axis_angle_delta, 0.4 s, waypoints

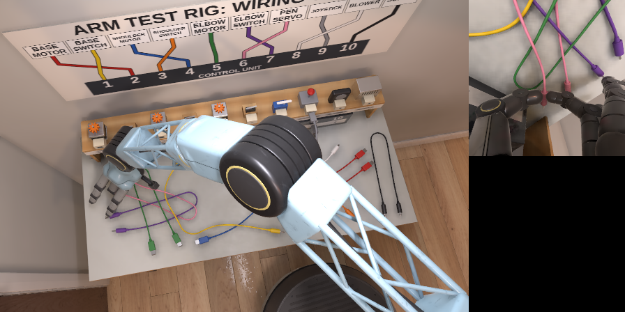R 717 569 28, 5 25 -97, -62 77 17, 5, tips 0 -19 158, 30 107 170, 0 9 161, -30 108 169. Base. Camera 362 338 1157, 28 -8 -96, -27 -96 0

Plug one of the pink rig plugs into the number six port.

position: -0.5 -2.3 5.0; rotation: 0.02 0.08 -1.00 2.4; gripper: 0.0; thumb: 0.0 1.2 -0.7; index: 0.0 -0.5 0.3; middle: 0.0 -1.7 -1.2; ring: 0.0 -0.6 0.3
base: 0.0 0.0 0.0
